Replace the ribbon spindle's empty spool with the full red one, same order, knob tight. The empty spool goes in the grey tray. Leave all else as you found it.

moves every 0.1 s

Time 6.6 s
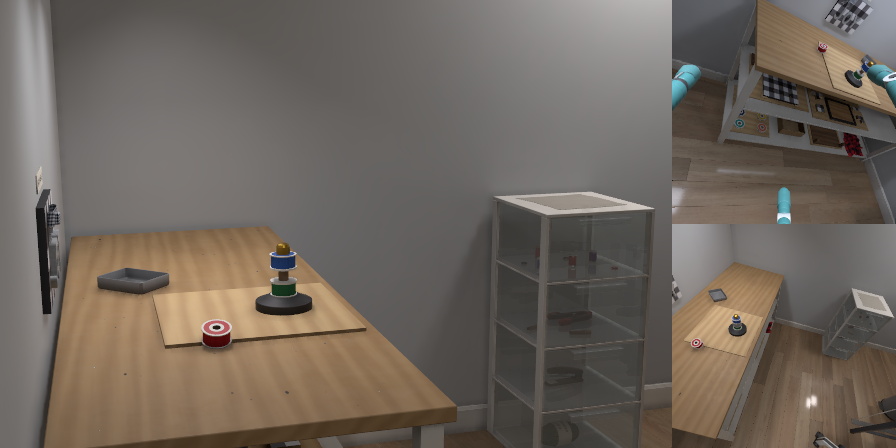C510 R664557588412546510510496599175t500404700i583548700m417548700e705472650

R501499499
R496493503497501500500t500506500i495497500m505497500
R489484511492504499500t500512500i490494500m510494500
R478472524484508497500t500512500i490494500m510494500
R468463539477511496500t500511500i491495500m509495500
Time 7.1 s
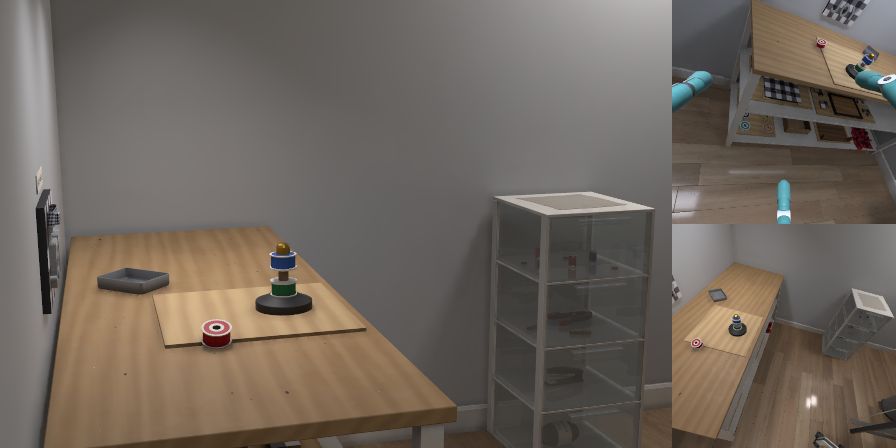C510 R659551592414549510515507599153t500417700i572541700m428541700e704472658

R461462552473514495500t500511500i490495500m510495500
R459466562473516496500t500511500i491495500m509495500
R461474567475517496500t500511500i491495500m509495500
R464482570477517496500t500511500i491494500m509494500
R467490572478517495500t500511500i491494500m509494500e510530581
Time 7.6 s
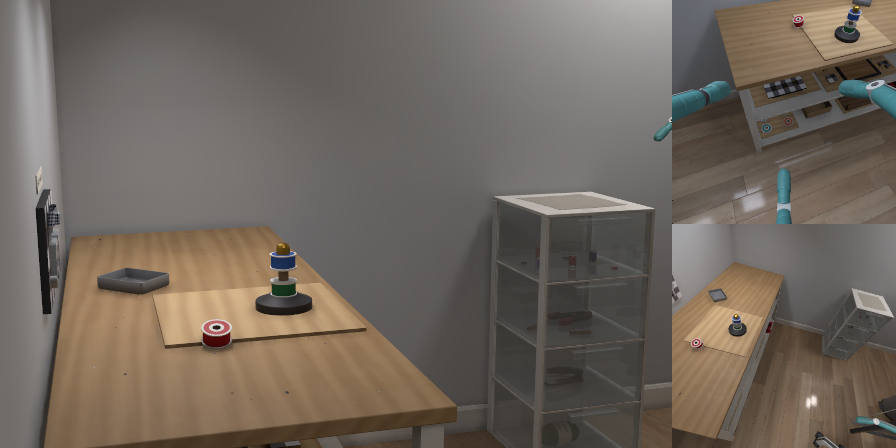C510 R643540617419558508537538585121t500434700i558534700m442534700e702479697

R469497573479518495500t500511500i490494500m510494500e514532575
R473504574481518495500t500511500i490495500m510495500
R477510575483518496500t500511500i490495500m510495500
R482515575484518496500t500512500i490494500m510494500
R486519575485519495500t500512500i490494500m510494500
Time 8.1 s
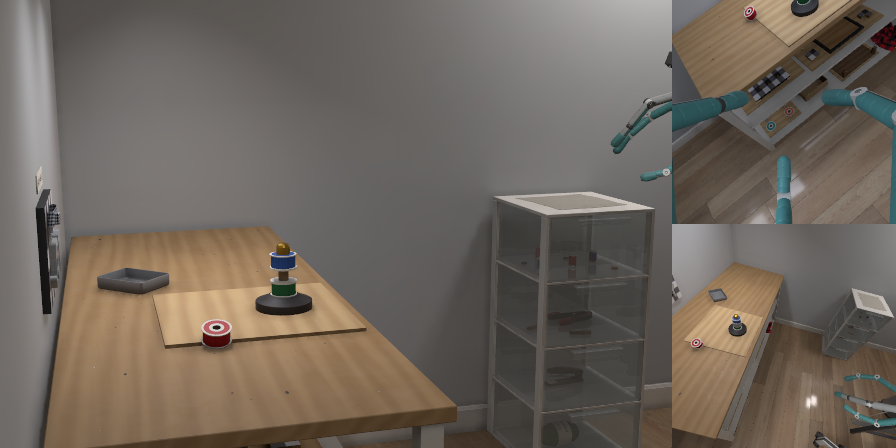C510 R631543653427568511561557555080t500455700i541524700m459524700e708494727

R491523574486519495500t500512500i490494500m510494500e529538550
R494527574487519495500t500505500i490495500m510495500e532537545
R499530573488518495500t500504500i495497500m505497500e535537541
R504533571489518495500t500503499i498499499m502499499e536538538
R509535570490518494500t500509498i493496498m507496498e537538534
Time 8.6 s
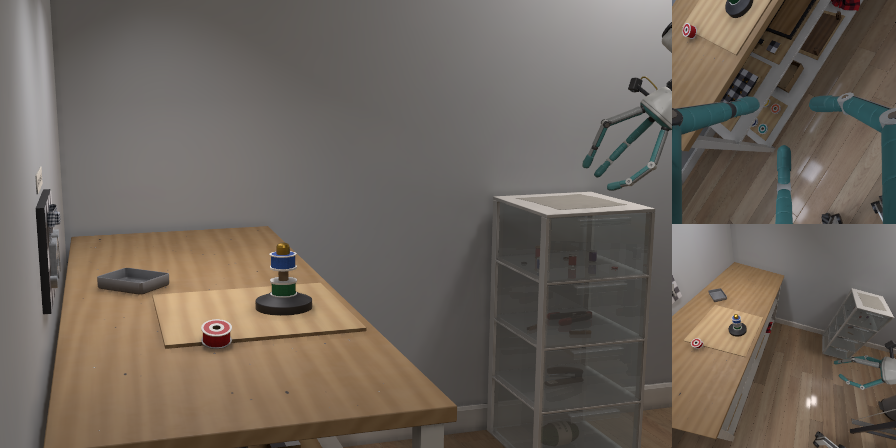C510 R630557686437576515577559524056t500466699i530518699m470518699e721510747

R513537568491518494500t500501500i499499500m501499500e538537530
R517538566492518494500t500498501e541535527
R521539564492518494500
R522535556493516495500
R520529545495514496500
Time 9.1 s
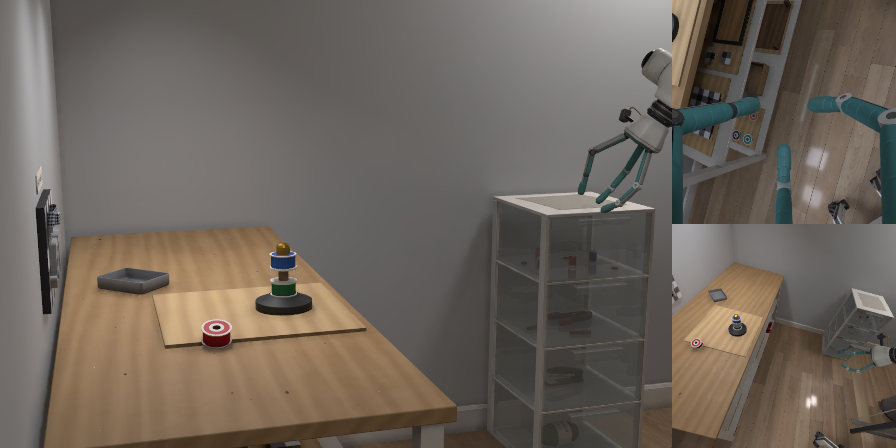C510 R637573712448583519584554499055t500466700i529517700m471517700e738525758

R514518529497509497500
R508509513499505498500
hold
hold
hold
